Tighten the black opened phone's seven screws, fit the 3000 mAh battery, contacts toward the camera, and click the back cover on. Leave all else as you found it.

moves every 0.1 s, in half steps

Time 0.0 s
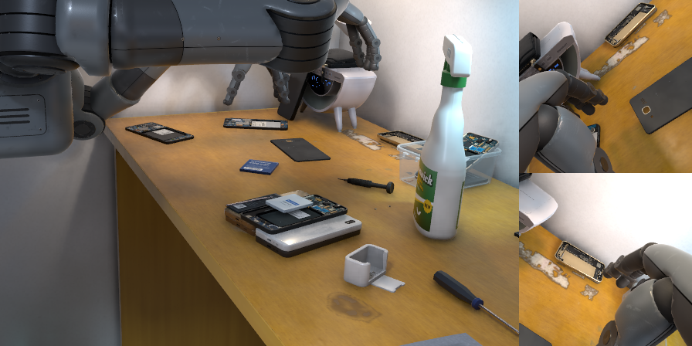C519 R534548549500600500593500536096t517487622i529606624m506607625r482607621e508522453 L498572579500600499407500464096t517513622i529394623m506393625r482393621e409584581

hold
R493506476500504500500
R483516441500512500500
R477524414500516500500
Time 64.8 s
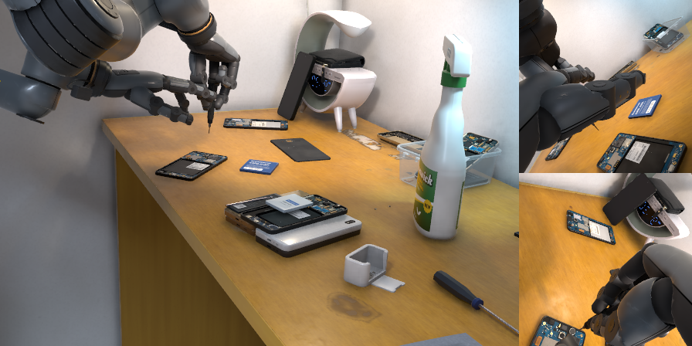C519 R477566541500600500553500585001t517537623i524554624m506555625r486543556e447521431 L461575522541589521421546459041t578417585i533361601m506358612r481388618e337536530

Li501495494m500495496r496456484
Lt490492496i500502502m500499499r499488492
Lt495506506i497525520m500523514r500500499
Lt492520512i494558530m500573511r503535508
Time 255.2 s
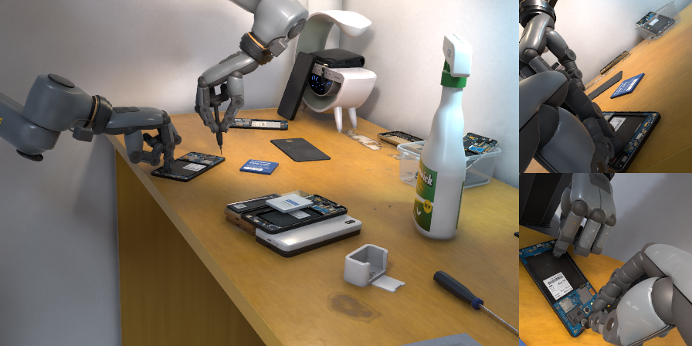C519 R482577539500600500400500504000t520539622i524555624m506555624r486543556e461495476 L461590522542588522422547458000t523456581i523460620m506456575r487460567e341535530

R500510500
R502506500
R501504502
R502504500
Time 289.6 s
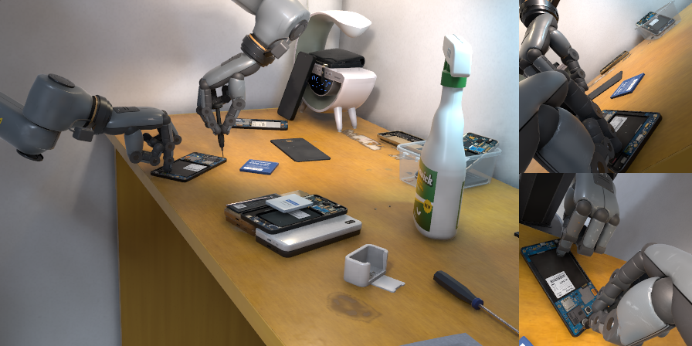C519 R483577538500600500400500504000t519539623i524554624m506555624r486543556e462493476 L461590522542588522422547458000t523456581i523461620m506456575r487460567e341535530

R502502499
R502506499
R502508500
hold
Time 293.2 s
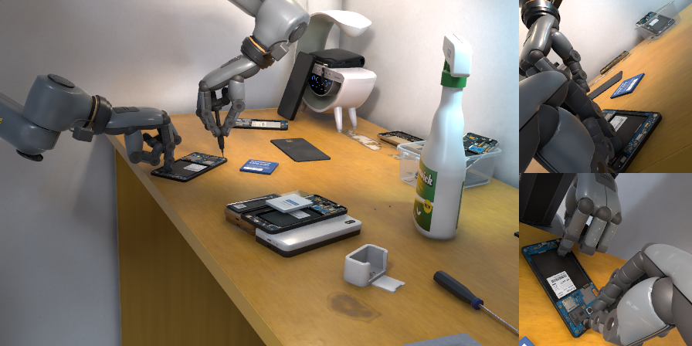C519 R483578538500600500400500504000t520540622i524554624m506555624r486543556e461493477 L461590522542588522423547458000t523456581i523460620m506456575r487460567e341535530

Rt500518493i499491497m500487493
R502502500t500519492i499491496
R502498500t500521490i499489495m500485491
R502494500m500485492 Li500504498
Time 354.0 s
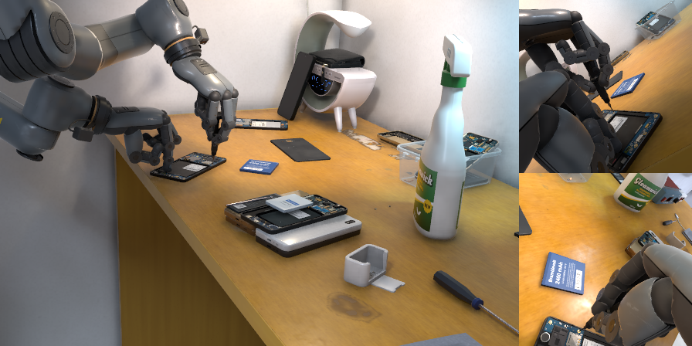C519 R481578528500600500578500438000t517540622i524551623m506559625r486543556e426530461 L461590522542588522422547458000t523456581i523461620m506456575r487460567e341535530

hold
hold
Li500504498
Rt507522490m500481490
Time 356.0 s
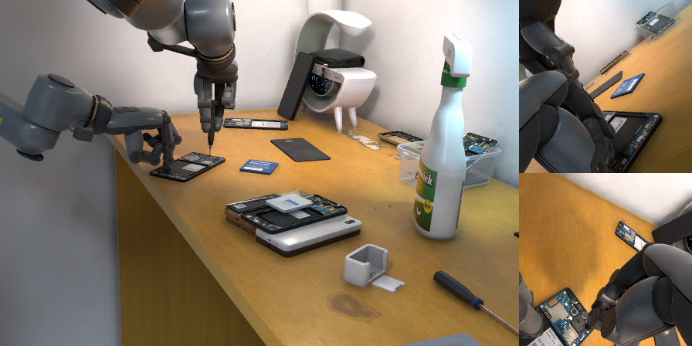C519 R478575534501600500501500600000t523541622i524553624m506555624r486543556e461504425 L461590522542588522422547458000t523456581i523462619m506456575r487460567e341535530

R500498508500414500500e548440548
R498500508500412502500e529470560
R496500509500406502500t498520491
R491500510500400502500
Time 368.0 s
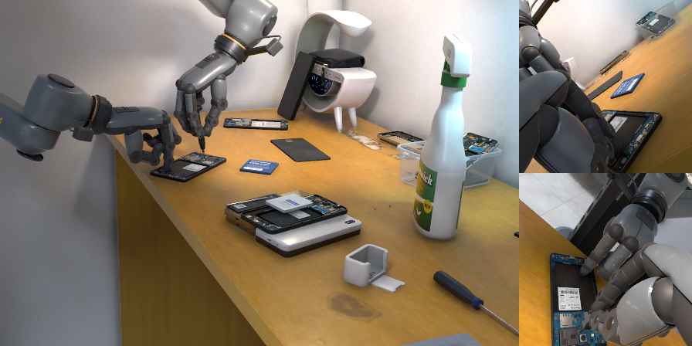C519 R475578535500600500412500453000t520540622i524553624m506557625r486543556e459495480 L461590522542588522422547458000t523456581i523461620m506456575r487460567e341535530

Rt497516493i500497498m500484491
Rt498519492i500495498m500483490
Rt498521490i500494497m500482489
Li500504498
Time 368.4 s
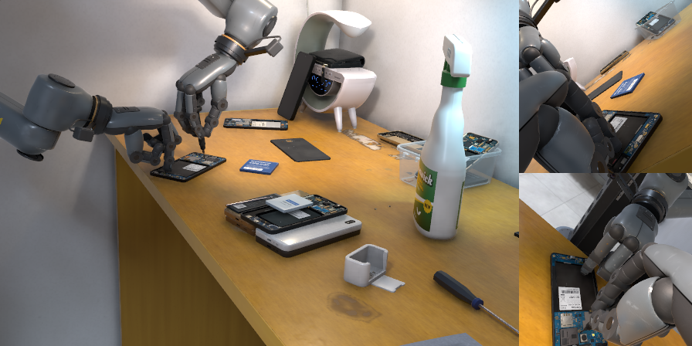C519 R475578535500600500412500453000t521541622i524553624m506557624r486543556e459495480 L461590522542588522422547458000t524456581i523461620m506456575r487460567e341535530

R500504500t497514494i500498499m500485492
Rt497513495
Rt497514494i500497499 Li500504498
Rt497517493i500495499m500483491 Li500505498
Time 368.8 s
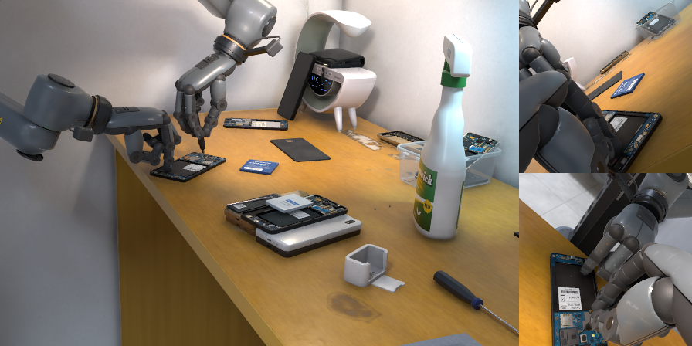C519 R474578535500600500412500453000t521541622i524553624m506557624r486543556e459495480 L461590522542588522422547458000t523456581i523461620m506456575r487460567e341535530

Rt498519491i500494498m500482490
Rt498520490m500481489
Rm500482489
Rm500482490 Li500504497
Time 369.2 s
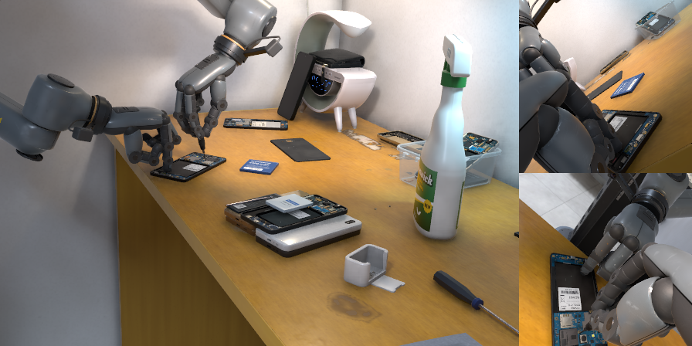C519 R474578535500600500412500453000t521541621i524553624m506557624r486543556e459495480 L461590522542588522422547458000t523457581i523460620m506456575r487460567e341535530

Li500504498
R502502500 Li500503498
hold
Rt497516493i500496498m500484491
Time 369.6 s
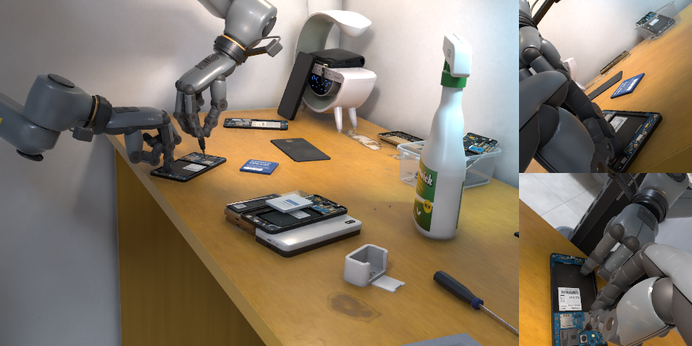C519 R474578535500600500412500453000t521541621i524553624m506557624r486543556e459495480 L461590522542588522422547458000t523456581i523460620m506456575r487460567e341535530

Rt497512495i500498499m500485492
hold
hold
Rt497516494i500497499m500484491
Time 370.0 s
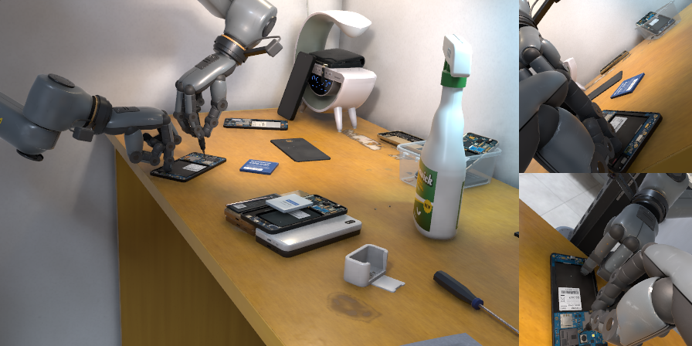C519 R474578535500600500412500453000t521541622i524553624m506557624r486543556e459495480 L461590522542588522422547458000t523456581i523461620m506456575r487460567e341535530

R502500500t497513495i500498500m500485492
R502496500t497515494i500497499m500484491
R502494500t497513495m500485492 Li500503498
R500496500i500498499
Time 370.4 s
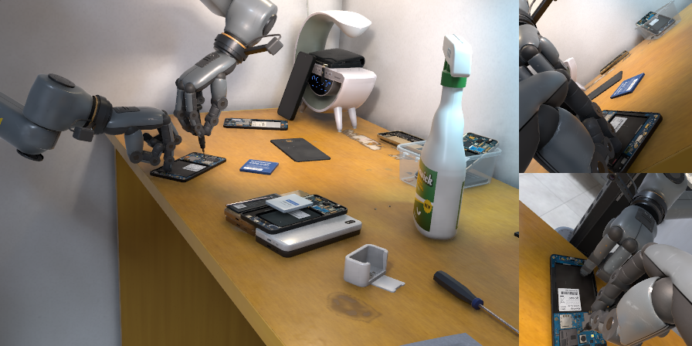C519 R475577535500600500412500453000t520540622i524553624m506556624r486543556e460495479 L461590522542588522422547458000t523456581i523461620m506456575r487460567e341535530

R500500500 Li500504498
R500506500
hold
R500506500 Li500504498
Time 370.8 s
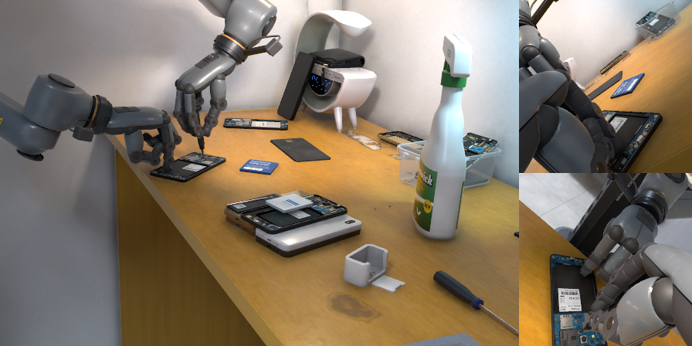C519 R474578535500600500412500453000t520540622i524553624m506557624r486543556e459495479 L461590522542588522422547458000t523456581i523461620m506456575r487460567e341535530

R502506500
hold
Rt497516493i500497499m500484491
Rt498519492i500496499m500483490
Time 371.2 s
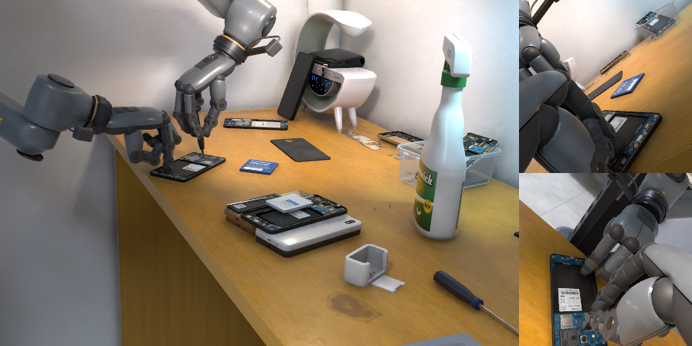C519 R474578535500600500412500453000t520541622i524553624m506557624r486543556e459495479 L461590522542588522422547458000t523456581i523461620m506456575r487460567e341535530

Rt498521490i500494498m500481489
hold
R502504500m500482489
hold
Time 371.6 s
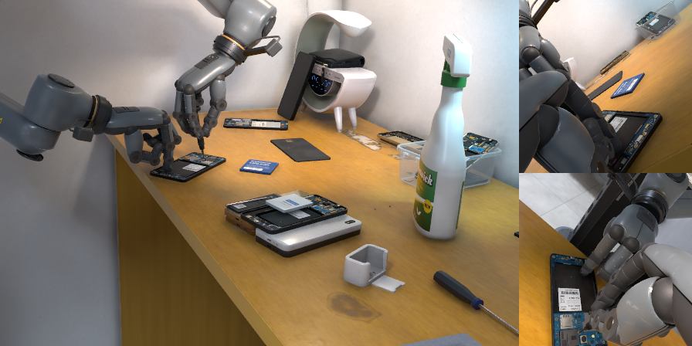C519 R474578535500600500412500453000t521541622i524553624m506557624r486543556e459495479 L461590522542588522422547458000t523456581i523461620m506456575r487460567e341535530

hold
hold
hold
hold
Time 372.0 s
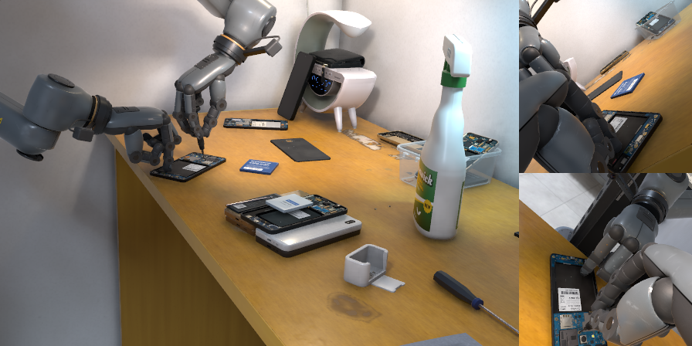C519 R474578535500600500412500453000t521541622i524553624m506557624r486543556e459495479 L461590522542588522422547458000t523456581i523461620m506456575r487460567e341535530

hold
hold
hold
hold
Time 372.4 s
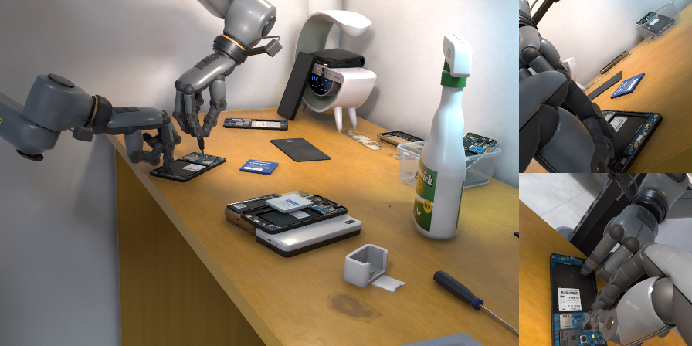C519 R474578535500600500412500453000t521541622i524553624m506557624r486543556e459495479 L461590522542588522422547458000t523456581i523461620m506456575r487460567e341535530

hold
hold
hold
hold
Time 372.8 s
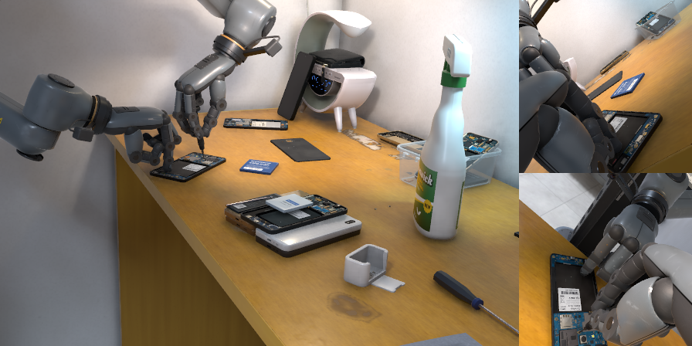C519 R474578535500600500412500453000t521541622i524553624m506557624r486543556e459495479 L461590522542588522422547458000t523456581i523461620m506456575r487460567e341535530

R501504502500528500500
R501506502500560500500
R501508502500584500500e528510426
R503506503502600500500e533512405
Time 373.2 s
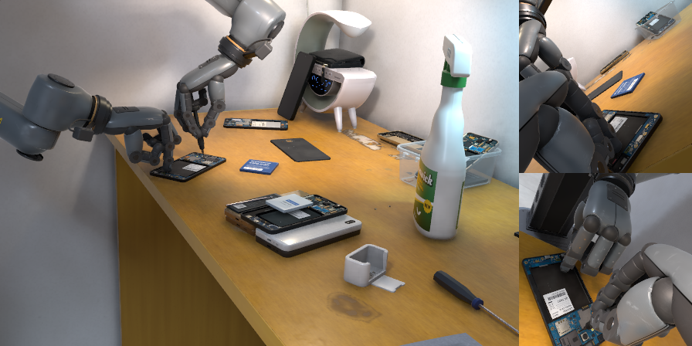C519 R474578536501600500400501497000t519541622i524553624m506558625r486543556e463496471 L461590522542588522423547458000t523456581i523461620m506456575r487460567e341535530

R503506503501608502500
R503506503501602502500
R504506501501566502500t501520491i500497499
Rm500478488
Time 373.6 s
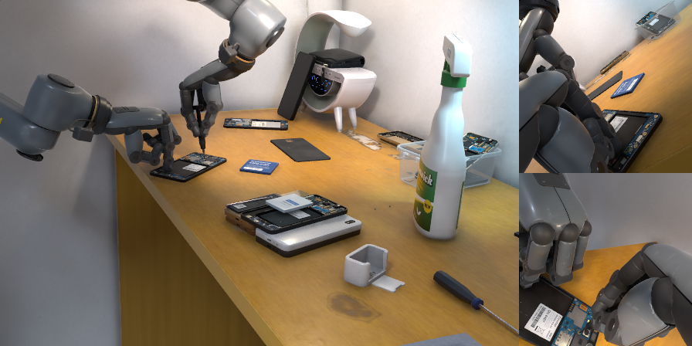C519 R474578536500600500415500552000t518541622i524552624m506559625r486543556e466499451 L461590522542588522422547458000t523456581i523461620m506456575r487460567e341535530

R502506500 Li500504498
hold
hold
hold
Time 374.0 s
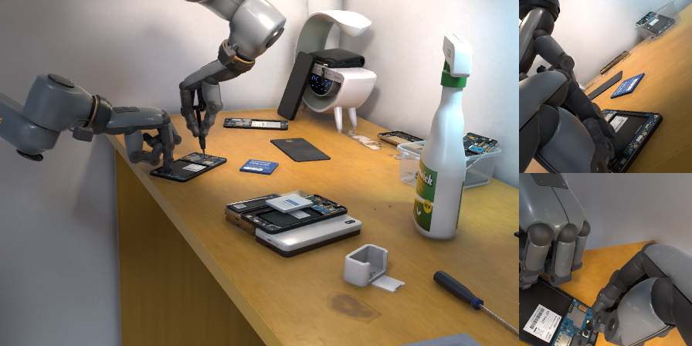C519 R474578536500600500415500552000t518541622i524552624m506559625r486543556e466499451 L461590522542588522422547458000t523456581i523461620m506456575r487460567e341535530

Rt503520491 Li500503498
hold
hold
hold
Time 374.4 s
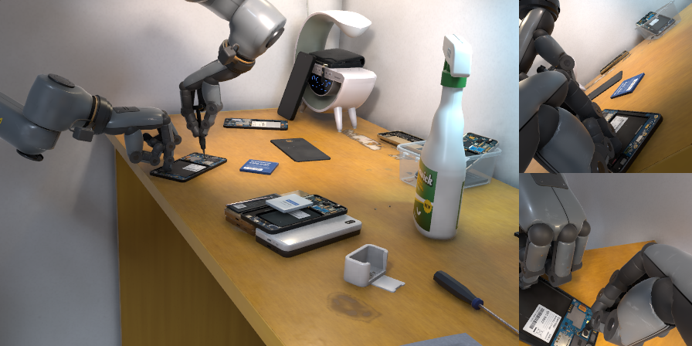C519 R474578536500600500415500552000t519541622i524552624m506558625r486543556e466499451 L461590522542588522422547458000t523456581i523461620m506456575r487460567e341535530

hold
Li500504498
hold
hold
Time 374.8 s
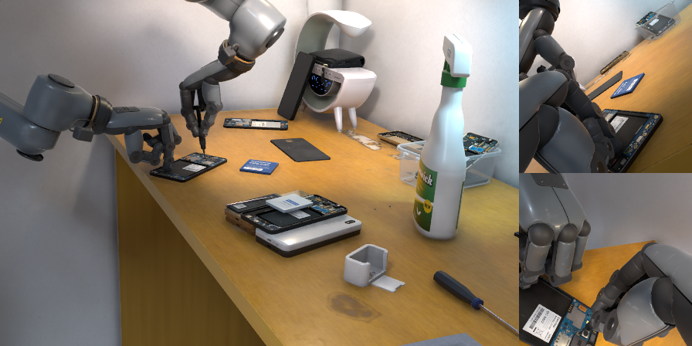C519 R474579536500600500415500552000t519541622i524552624m506558625r486543556e466499451 L461590522542588522422547458000t523456581i523461620m506456575r487460567e341535530

hold
hold
Li500504498
hold
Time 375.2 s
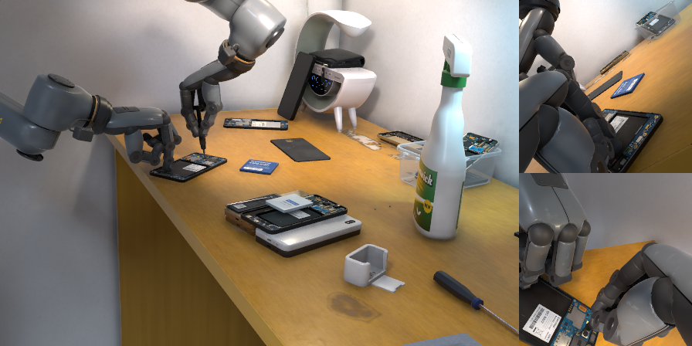C519 R474579536500600500415500552000t520541622i524552624m506558625r486543556e466499451 L461590522542588522422547458000t523456581i523461620m506456575r487460567e341535530

hold
hold
hold
hold
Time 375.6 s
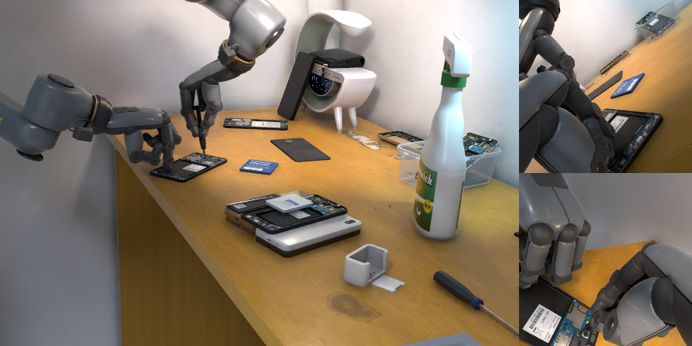C519 R474579536500600500415500552000t520541622i524552624m506557625r486543556e466499451 L461590522542588522422547458000t523456581i523461620m506456575r487460567e341535530

R504488499 L499496504
R507472496500496500500 L499482504
R515472489500480500500t502518493i500497499m500481489 L501480502i500501500
R519482480500460500500t501513495i500499499m500485491 Li500494504
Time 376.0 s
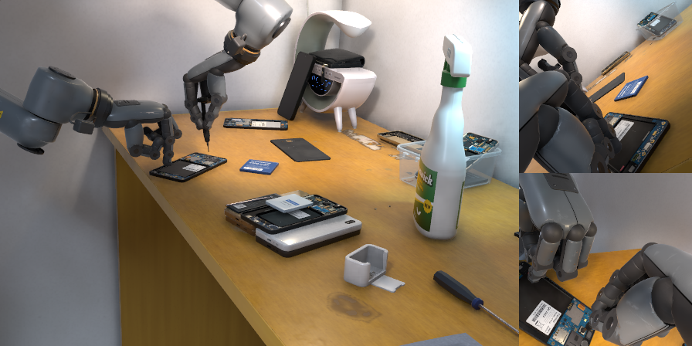C519 R476574535500600500410500543000t521541622i524553624m506556624r486543556e468497450 L461587522541588522422547458000t523456581i523460620m506456575r487460567e340536529

R524490477500450500500t500513495i500498499m500485491e504482542 L498498500i501492504
R528492476498448500500t499515493i500496498m500484491
R529494474498446500500t499518492i500494498m500483490
R527494474498448500500t499520490i499493497m500482489 L502498500500500502500
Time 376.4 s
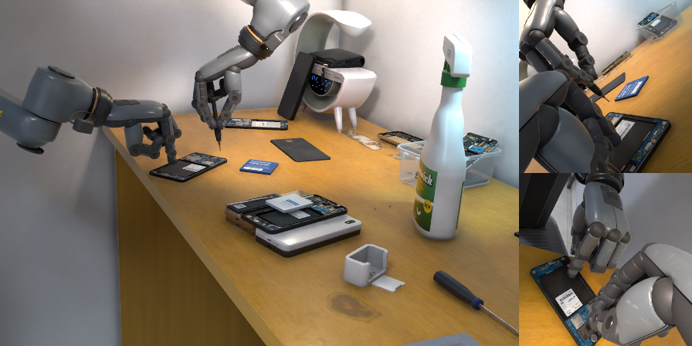C519 R482572529500600500400500506000t522541622i524553624m506556624r486543556e468494459 L461587522541588522422547458000t523456581i524452624m506456575r487460567e340536529

R527494474498448500500t499520491 L505492505498504510500
R527494474500448500500m500483490 L509484513497508520500
R529494474500448500500 L514484518494510527500
R529496474499448498500 L516488518493512531500e527494508
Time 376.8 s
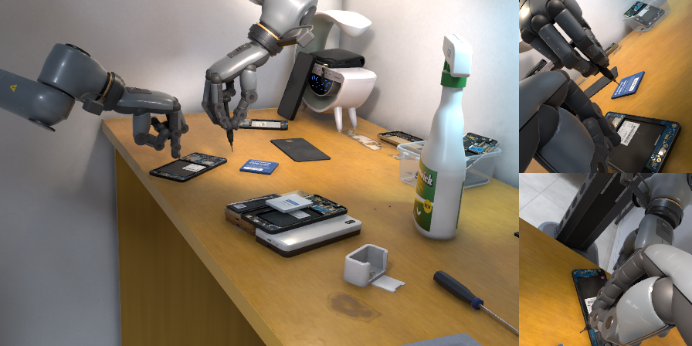C519 R488571524499600501405499468000t522541622i524553624m506556624r486543556e467492466 L463585525528595516414533462000t523456581i524452624m506456575r487460567e341535529

R529494474499448498500 L516490518493512531500e537490527
R527494474498448500500 L516490518491512531500e543484543
R529494474500448500500t498517493i500495499m500484491 L516490518491512531500e550476551
R526494475500452498500t497514494i500497499m500485492 L516490518489514530500e551470551
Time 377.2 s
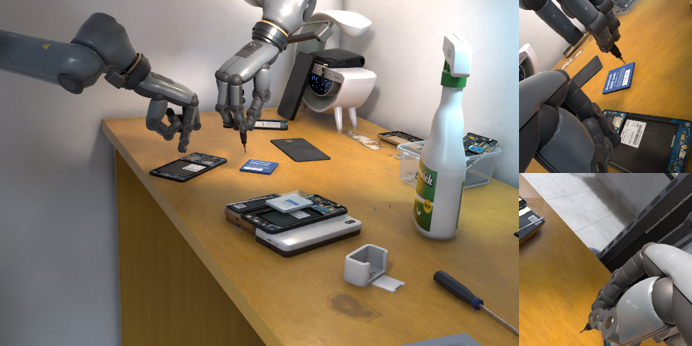C519 R494570518499600500424500434000t522541622i524553624m506556624r486543556e467490469 L466583529508599508405510469000t523456581i524452624m506456575r487460567e350532537

R516496485500470498500t497512495m500486492 L516490520489514530500e550470539
R506500493498488500500 L516490520489512530500e551470527
R500500500 L517492516487512528500e555464528
L514492518486512525500e552460533
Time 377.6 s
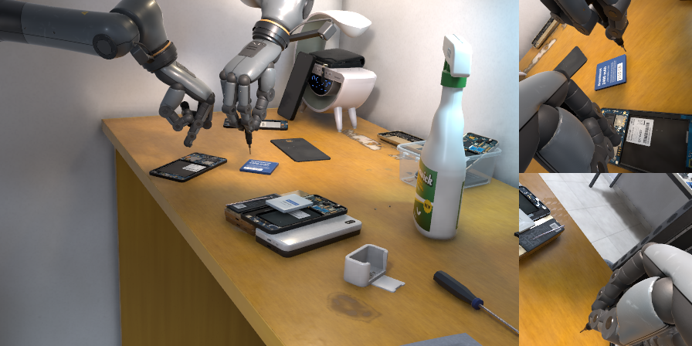C519 R496569516500600500431500427000t522541622i524553624m506556624r486543556e467489469 L468581532490599501403490477000t523456581i524452624m506456575r487460567e362525544

L509494513492508517500e534472522
hold
hold
hold
